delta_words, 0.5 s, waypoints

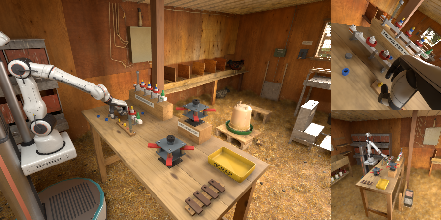R -355 599 1192, 3 100 4, 58 -5 81, 12, tips 25 43 154, 24 91 157, 9 62 105, -14 57 94, -30 55 85. Base. Camera 1522, 0 41 91, 100 0 0

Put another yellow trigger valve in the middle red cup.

R left 1 down 8 tipaway 0 close 1t500500500i500500500m500500500r500500500l500500500 B500500500
